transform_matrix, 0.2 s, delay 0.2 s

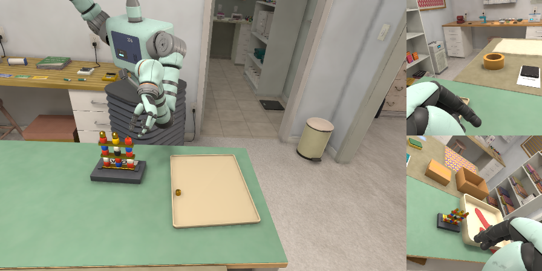R 405 4 474, 0 0 -100, 100 0 0, 81, tips 13 -10 103, 18 89 104, 3 90 105. L 485 469 162, 63 -11 -77, -16 -99 0, 15, tips 12 -20 105, 13 -59 106, 5 -37 62. Base. Camera 882 936 536, -73 -44 -53, -56 82 9
right matrix: 0.000 1.000 0.002 0.405 1.000 0.000 0.002 0.004 0.002 0.002 -1.000 0.474; gripper: 0.081; thumb: 0.013 -0.010 0.103; index: 0.018 0.089 0.104; middle: 0.003 0.090 0.105
left matrix: 0.758 -0.161 0.632 0.485 -0.122 -0.987 -0.105 0.469 0.641 0.003 -0.767 0.162; gripper: 0.015; thumb: 0.012 -0.020 0.105; index: 0.013 -0.059 0.106; middle: 0.005 -0.037 0.062
base: 0.000 0.000 0.000

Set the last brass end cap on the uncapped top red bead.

right matrix: 0.000 1.000 0.002 0.405 1.000 0.000 0.001 0.005 0.001 0.002 -1.000 0.474
left matrix: 0.714 -0.368 0.596 0.458 -0.281 -0.930 -0.238 0.556 0.642 0.002 -0.767 0.119; gripper: 0.016
